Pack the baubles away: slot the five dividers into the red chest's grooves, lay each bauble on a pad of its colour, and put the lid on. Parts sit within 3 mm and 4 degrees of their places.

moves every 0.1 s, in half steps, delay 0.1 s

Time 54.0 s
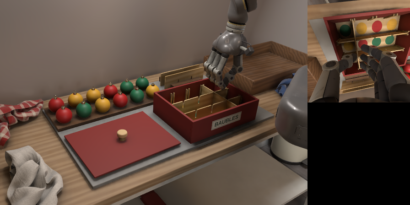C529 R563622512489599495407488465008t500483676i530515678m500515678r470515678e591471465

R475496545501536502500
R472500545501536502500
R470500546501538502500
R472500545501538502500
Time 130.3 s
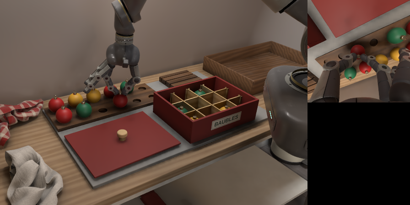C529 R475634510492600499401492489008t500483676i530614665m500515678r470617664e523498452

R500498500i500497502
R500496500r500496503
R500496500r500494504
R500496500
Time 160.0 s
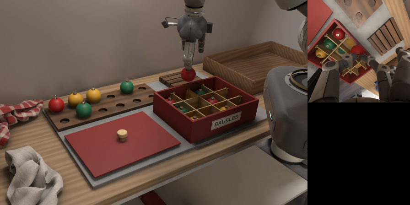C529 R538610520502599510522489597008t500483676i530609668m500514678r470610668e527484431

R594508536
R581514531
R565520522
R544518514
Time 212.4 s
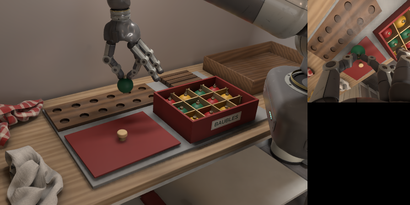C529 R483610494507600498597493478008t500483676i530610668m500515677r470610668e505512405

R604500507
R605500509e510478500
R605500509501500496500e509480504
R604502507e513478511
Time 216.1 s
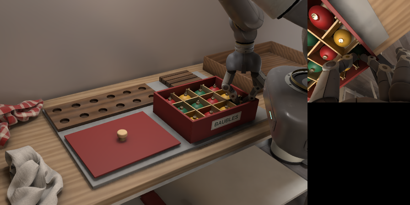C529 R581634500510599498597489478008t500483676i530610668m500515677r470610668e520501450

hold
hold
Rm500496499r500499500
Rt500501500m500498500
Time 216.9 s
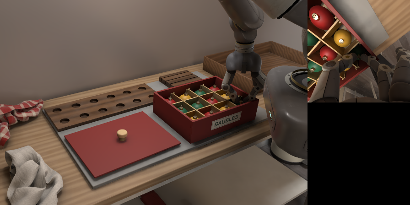C529 R581634500510599498597489478010t500482676i530610668m500516678r470611668e520500450

R500474500t500499500i500504497r500504497
R493456497500496500500i500509493m500501500r500509493
R486440493500490500500i500512491r500511492
R475450489500484500500t500499500i500510492r500510492
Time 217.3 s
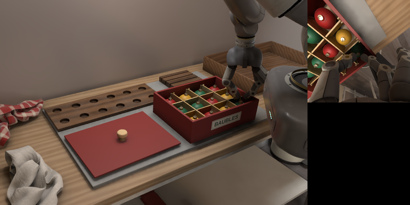C529 R580628500510599498597489479011t500482676i530613666m500516677r470613666e521496445

R464472486500476500500i500507495r500507494
R464490486500476498500i500504497
R471496488500482498500
R480498492498486500500m500500501
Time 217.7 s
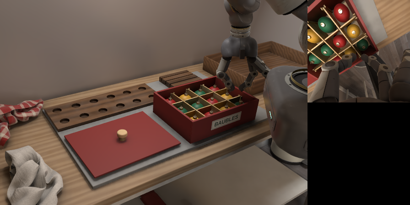C529 R573621497511599500599489495012t500481676i530624657m500516678r470623658e522490434

R489500496498492502500r500501499
R494500499500496500500
hold
hold
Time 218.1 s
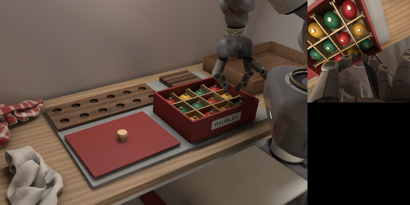C529 R570620496511599500599489502012t500481676i530624657m500517678r470624657e522488431

hold
R498500502500506500500t500502500m500497500
R495500503500512500500t500505500m500494500
R491502504500522500500
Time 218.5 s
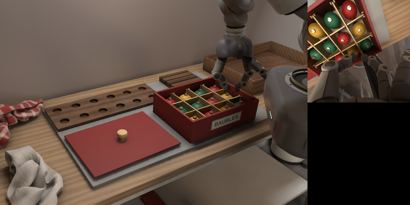C529 R570620496511599500599489500012t500481676i530624657m500516678r470625657e522489431

R487502507500530500500t500505500m500494499
R486502509500534500500t500505500m500494499
R484504510500536498500t500505500m500496500
R483504508500538498500t500502500m500499500
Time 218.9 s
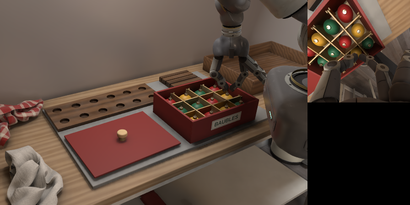C529 R567621498511599498597489479000t500487676i530624657m500509678r470625657e518494431

R484502510500538500500t500503499i500499501m500495498r500497503
R486502509498536500500t500503498i500496503m500494497r500493506
R486502509498536500500i500495505m500494498r500493506
R484504510500536498500t500503499i500495504r500494505
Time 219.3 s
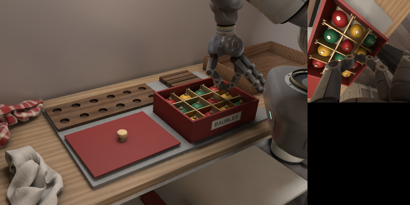C529 R564621500511599494587487452000t500488676i530623659m500508678r470622659e513501431

R484504510500536498500i500493505r500495504
R486502509500536500500i500494505r500495503
R486502509498538500500i500494504r500497502
R486504509498538500500i500495503r500497502
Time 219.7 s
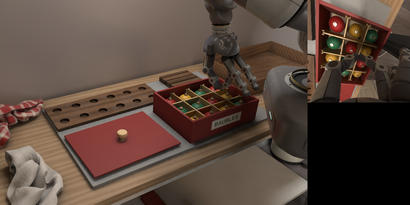C529 R560622502510599491570486430000t500488676i530615664m500508678r470615665e510507432

R484504510500536500500i500498501r500497502
R486502509500534500500i500499501m500496498
R487502507498532500500
R489502507498528500500t500503499
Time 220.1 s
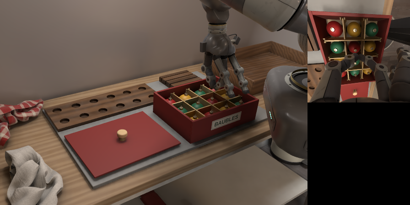C529 R557623504507599487547485413000t500488676i530612667m500508678r470611667e508512435

R491500506500522500500i500499501
R495500503500514500500
R496500501500508500500t500502498
Ri500501499
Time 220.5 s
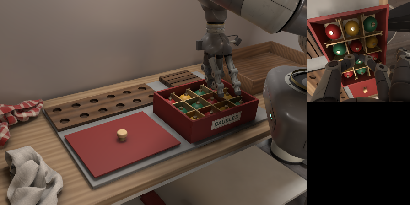C529 R555623505505599485531485406000t500488676i530611668m500508678r470611668e507515436

R500500500
Rt500502499
Ri500499500
R500502502
R504508507
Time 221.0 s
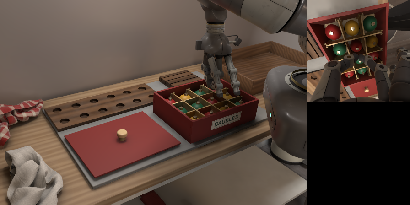C529 R555623505505599485529485406000t500488675i530611668m500507678r470611668e507515436

R507518511
R507526511
R504530507500502500500m500497498
R500526502m500497499
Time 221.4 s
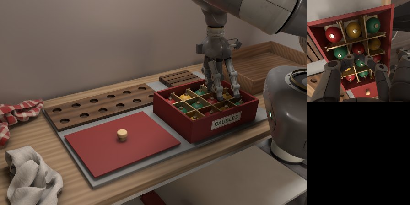C529 R556628507505599485529485406000t500488675i530610668m500507678r470611668e507518439

R500520500500500500500
R500514500m500497499
R500508500
hold
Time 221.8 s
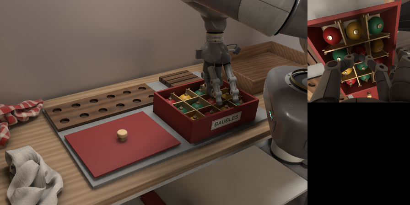C529 R556632507505599485529484406000t500488675i530610668m500508678r470611668e506521441

hold
Rt500502499
hold
R500500502
R503500503
hold
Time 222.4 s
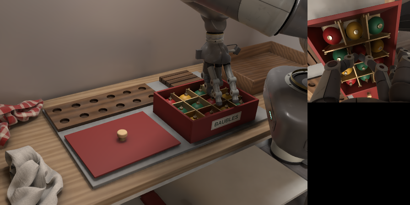C529 R556632507505599485529484406000t500487675i530610668m500508678r470611668e506522441

R502500502
R502500502
R503500503
hold
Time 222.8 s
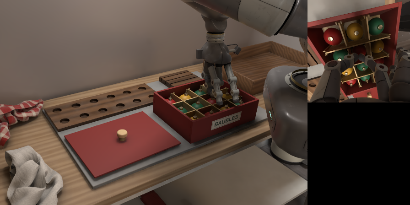C529 R556632508505599485529484406000t500487675i530610668m500508678r470611668e506522442

hold
hold
R500498500
R500496500
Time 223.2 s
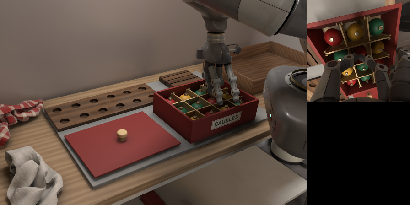C529 R557632508505599485529484406000t500487675i530610668m500508678r470611668e506522442

R500494500
R500486500
R500476498
R496470491
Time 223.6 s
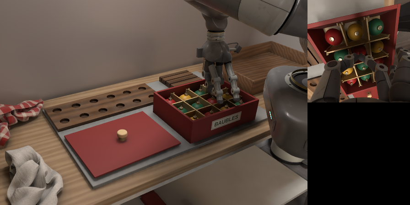C529 R557630508505599485529484406000t500487675i530610668m500508678r470611668e507520442

R490468484
R490476484
R493486489
hold
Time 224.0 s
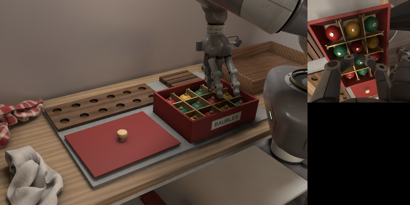C529 R555624505504599485529485405000t500487675i530610668m500508678r470611668e507516437

Rm500498499
hold
hold
R510500508
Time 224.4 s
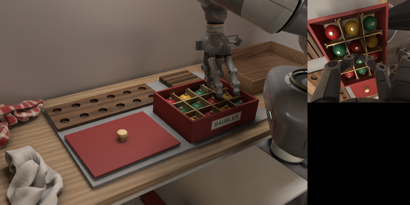C529 R555623505505599485529484406000t500488675i530610668m500508678r470611668e507515436

R524502517m500497499
R542506529
R555508541
R557508542
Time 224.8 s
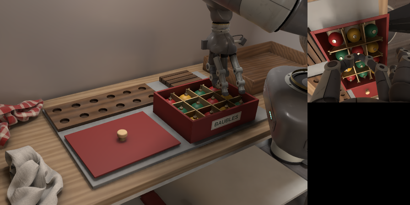C529 R561624510505599485529484406000t500488675i530610668m500508678r470611668e509516442

R551508535
R534518521e508520535
R517528511
R505528505
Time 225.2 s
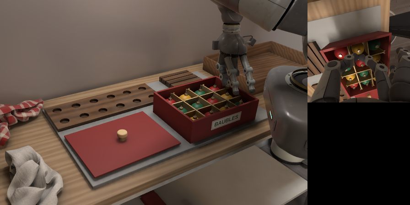C529 R571627516504599485529484406000t500488675i530610668m500508678r470611668e513518455

R500520502
R500514498
R500508498
R500504500
